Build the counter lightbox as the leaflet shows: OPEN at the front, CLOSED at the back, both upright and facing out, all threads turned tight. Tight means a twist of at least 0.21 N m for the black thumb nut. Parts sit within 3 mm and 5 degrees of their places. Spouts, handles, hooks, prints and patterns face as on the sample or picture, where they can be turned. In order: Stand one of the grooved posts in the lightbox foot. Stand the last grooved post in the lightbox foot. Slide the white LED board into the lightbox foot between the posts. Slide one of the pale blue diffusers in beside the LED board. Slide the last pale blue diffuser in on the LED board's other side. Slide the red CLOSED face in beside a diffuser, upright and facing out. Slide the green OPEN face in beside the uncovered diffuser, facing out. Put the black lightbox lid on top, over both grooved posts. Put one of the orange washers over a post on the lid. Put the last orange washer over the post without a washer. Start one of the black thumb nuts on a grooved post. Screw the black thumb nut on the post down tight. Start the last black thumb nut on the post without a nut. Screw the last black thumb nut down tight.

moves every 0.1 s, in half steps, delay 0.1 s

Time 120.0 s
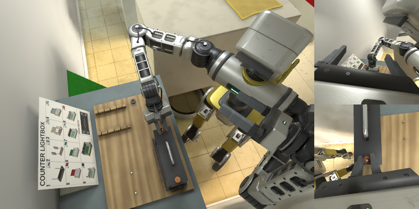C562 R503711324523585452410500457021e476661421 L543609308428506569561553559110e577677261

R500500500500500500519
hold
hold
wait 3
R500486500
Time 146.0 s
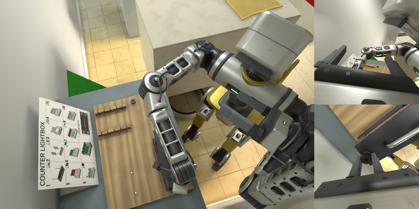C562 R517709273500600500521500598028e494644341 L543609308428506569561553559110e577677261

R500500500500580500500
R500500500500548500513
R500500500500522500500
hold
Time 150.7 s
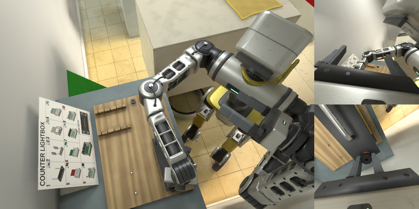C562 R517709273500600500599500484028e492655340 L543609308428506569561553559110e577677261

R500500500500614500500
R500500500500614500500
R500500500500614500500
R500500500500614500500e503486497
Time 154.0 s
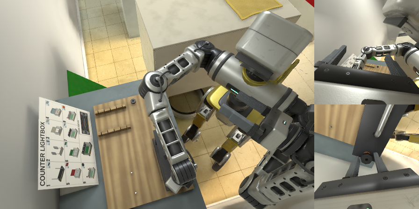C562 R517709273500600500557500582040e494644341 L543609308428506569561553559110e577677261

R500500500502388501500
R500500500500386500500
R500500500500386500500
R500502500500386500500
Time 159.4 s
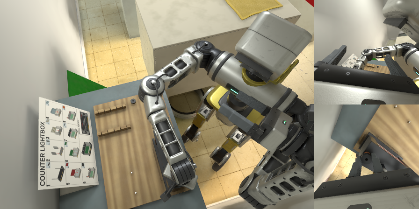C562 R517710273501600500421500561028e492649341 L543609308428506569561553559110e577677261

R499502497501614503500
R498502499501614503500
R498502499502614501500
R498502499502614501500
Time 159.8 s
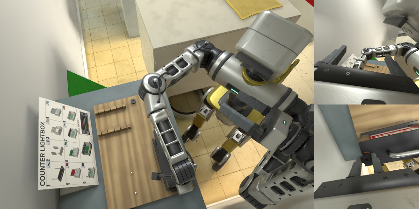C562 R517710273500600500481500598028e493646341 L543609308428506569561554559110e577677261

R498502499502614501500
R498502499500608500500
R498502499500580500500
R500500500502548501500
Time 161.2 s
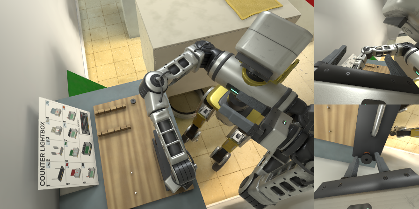C562 R517710273500600500574500567045e494643340 L543609308428506569561553559110e577677261

hold
R500500500500454500500
R500500500500408500500
R498502499500388500500
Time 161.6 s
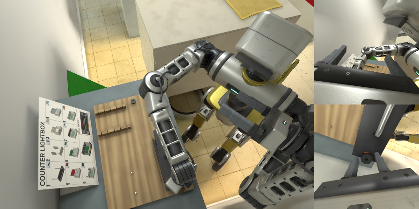C562 R517710273500600500557500582045e494644340 L543609308428506569561553559110e577677261

R500502500500386500500
R500500500500386500500
R500500500500386500500
R499500502500386500500
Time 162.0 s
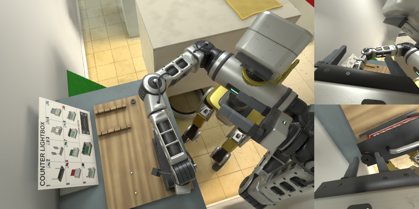C562 R517710273500600500478500598045e493647340 L543609308428506569561553559110e577677261

R500500500500386500500
R500500500500386500500
R500500500500386500500
R500500500500386500500
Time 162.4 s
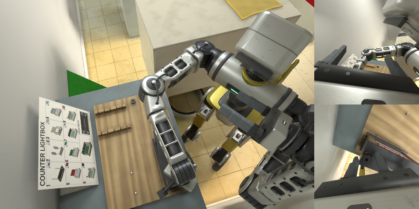C562 R517710273500600500413500549045e493649341 L543609308428506569561553559110e577677261

R500500500500386500500
R500500500500390500500
R500500500500402500500
R500500500500440500500
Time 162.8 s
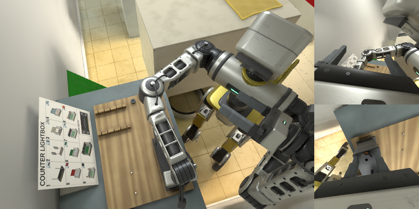C562 R517710273500600500407500463045e492652341 L543609308428506569561553559110e577677261

R500500500500478500500
hold
hold
R500488500
R500470500500500500500
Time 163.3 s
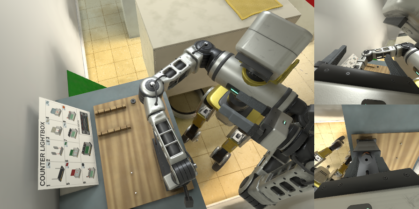C562 R517710273500600500411500454045e492652341 L543609308428506569561553559110e577677261

R498442504500498500500
R495420513500494500500
R483416536500484500500
R469428558500476500500e466458555
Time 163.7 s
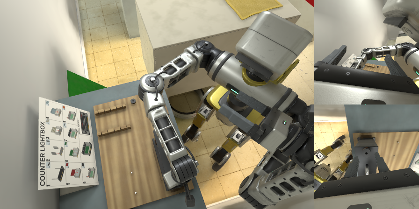C562 R517699274500600500412500453045e492647342 L543609308428506569561553559110e577677261

R458456580500474500500
R452482593500472500500
R451506596503470499500
R451520596503470499500
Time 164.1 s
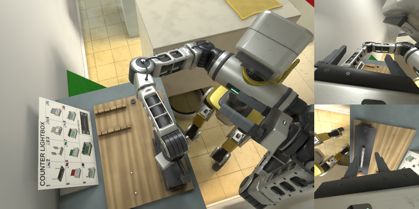C562 R509688290500600499422499437045e482641357 L543609308428506569561553559110e577677261

R451532594502470501500
R452536593500470500500
R453540591502470501500
R453544591502470501500
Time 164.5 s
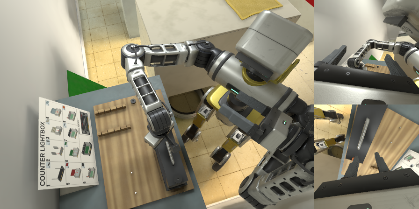C562 R497695312500600499441499420045e472648383 L543609308428506569561553559110e577677261

R454548589502472501500
R454548589501472498500
R454550587501470498500
R455550585502470501500e514524599
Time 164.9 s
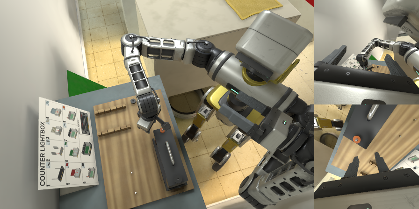C562 R488704329500600500457500410045e471654399 L543609308428506569561553559110e577677261

R457552586502470501500e522520592
R457554586500470500500e529522590
R455556585500470500500e535520587
R456556583502470501500
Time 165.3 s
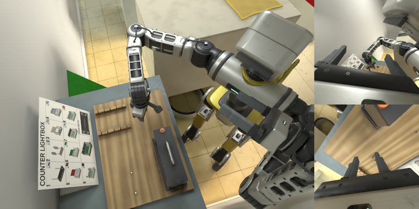C562 R479715347500600500478500403045e476659420 L543609308428506569561553559110e577677261

R457556582502470501500
R457558582500470500500
R456560583500470500500
R459560582500470500500
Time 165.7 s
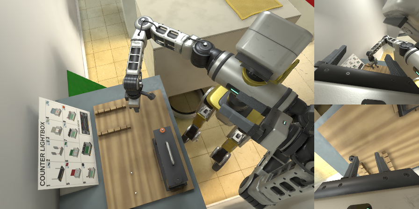C562 R469727365500600500499500400045e484662435 L543609308428506569561553559110e577677261

R462560575500472500500
R466558564502474501500
R478544543502480501500
R487530525499488502500
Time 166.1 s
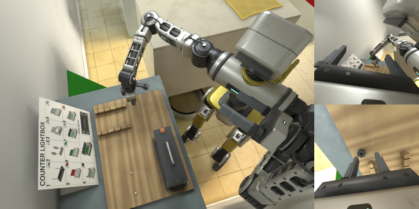C562 R461740381500600500520500402045e490663443 L543609308428506569561553559110e577677261

R493514510
hold
R501500498
hold
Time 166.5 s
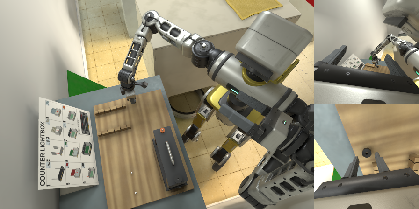C562 R459744384500600500525500403045e491663444 L543609308428506569561553559110e577677261

hold
hold
R500504500
R500512500
R502520501
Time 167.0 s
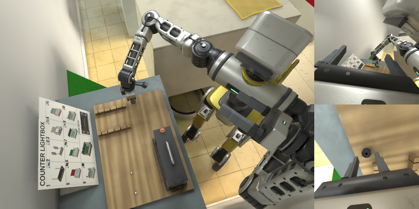C562 R460744384499600500525500403045e491663444 L543609308428506569561553559110e577677261

R502526501
R500528500
R500526500
R500520500
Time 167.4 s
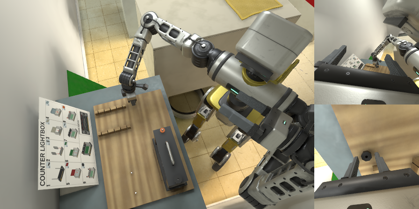C562 R460749384500600500525500403045e490664442 L543609308428506569561553559110e577677261

R500512500
hold
hold
R500500500500500500460
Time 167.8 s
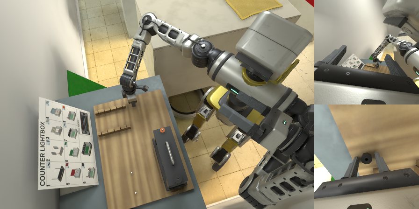C562 R460752384499600500525500403045e489664441 L543609308428506569561553559110e577677261

R500500500500500500460
R500500500500500500460
R500500500501500498490
R502500501501500498490
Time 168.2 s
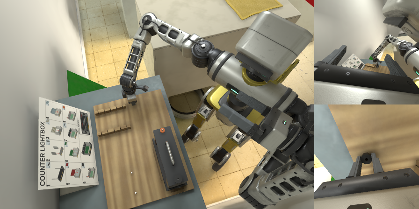C562 R460752384500600500525500403028e489664441 L543609308428506569561553559110e577677261

R500500500500500500490
hold
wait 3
R500488500
R501472498500498500500
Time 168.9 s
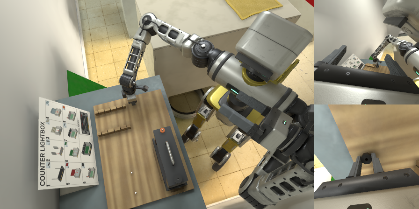C562 R460752384500600500525500403028e489664441 L543609308428506569561553559110e577677261

R509454489500494500500
R518442477500488500500
R524436464500478500500
R529438456500468500500
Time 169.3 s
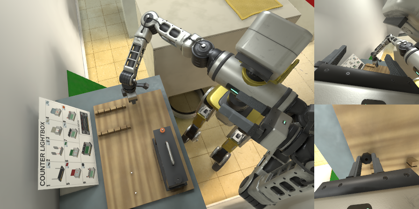C562 R462744382500600500529500404028e490663443 L543609308428506569561553559110e577677261

R533444453500462500500
R536448452501460498500
R536450450501462498500
R536450450500462500500
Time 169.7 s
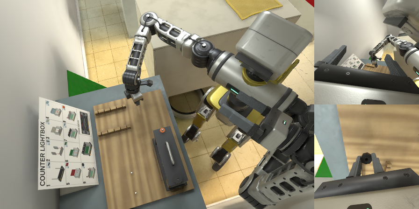C562 R469730371500600500556500417028e487663439 L543609308428506569561553559110e577677261

R537452448500462500500
R537454448500462500500e470488457 Le500498500
R538456447500462500500
R538456447500462500500
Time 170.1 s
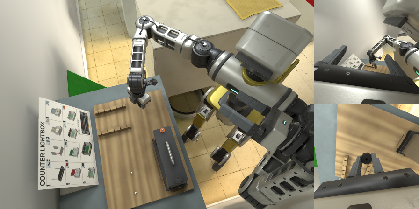C562 R476721362500600500574500433028e483662433 L543609308428506569561553559110e577677261

R538458447501462498500
R539458445501462498500
R539460445500464500500
R539462443500464500500
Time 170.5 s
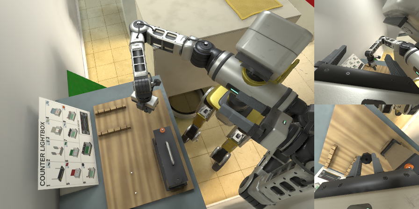C562 R484711350500600501590500457028e476658421 L543609308428506569561553559110e577677261

R539462443498462499500
R542466442498462499500
R545472441500462500500
R543480440501462498500e492478421
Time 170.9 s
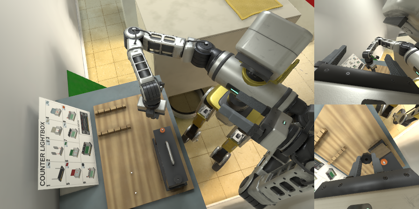C562 R494703336500600500599500487028e471654402 L543609308428506569561553559110e577677261

R538500447500464500500
R531518457500470500500
R520526474498478499500
R507522488498486499500
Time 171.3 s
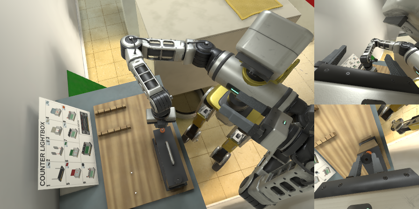C562 R501703327500600501600500509028e471652391 L543609308428506569561553559110e577677261

R501514498500492500500
hold
hold
hold
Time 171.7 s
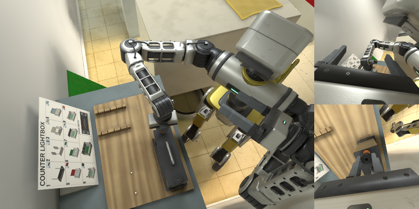C562 R502706325500600500599500516028e471654390 L543609308428506569561553559110e577677261

R500504500
R500508500
R500510500
R500510500
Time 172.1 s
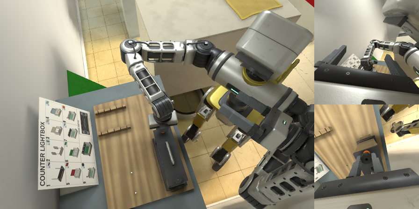C562 R502707325500600500599500516028e471654390 L543609308428506569561553559110e577677261

R499508502
R499506502
R500504500
hold
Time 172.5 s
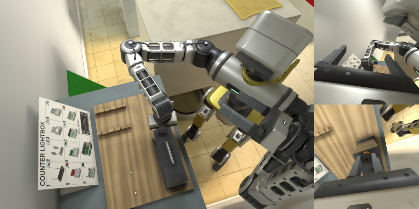C562 R502709325500600500599500516028e471655390 L543609308428506569561553559110e577677261

hold
R500502500500546500500
R500502500500592500500e500496500
R500502500500614500500
R500502500500616500500
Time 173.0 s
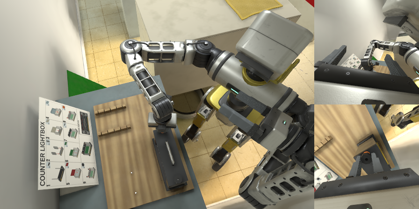C562 R502709325500600500599500484028e471655390 L543609308428506569561553559110e577677261

R501502498500614500500e501490503
R501502498500614500500
R503502499500614500500
R503502499500614500500
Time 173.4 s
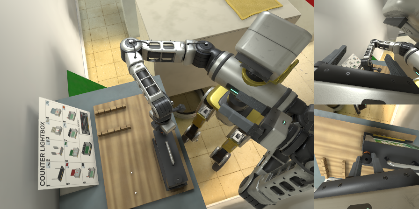C562 R502709325500600500554500416028e471653390 L543609308428506569561553559110e577677261

R503502499500614500500
R501502498500614500500e501492498
R502502496500614500500
R502502496500614500500
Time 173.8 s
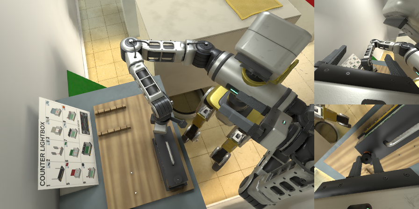C562 R502709326500600500474500403028e471653391 L543609308428506569561553559110e577677261

R502502496500614500500
R502502496500614500500e502492494
R502502496500614500500
R500502496500614500500
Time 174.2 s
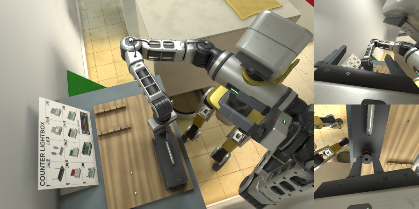C562 R502709326500600500411500454028e471651391 L543609308428506569561553559110e577677261

R500502496500614500500e502492494
R500502496500614500500
R500504496500614500500
R500504496500614500500e502492496
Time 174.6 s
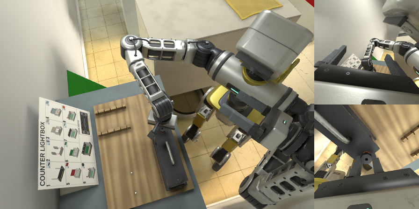C562 R502709326500600500406500535028e471650391 L543609308428506569561554559110e577677261

R499504497500614500500
R499504497500614500500
R499504497500614500500
R499504497500614500500e502492494
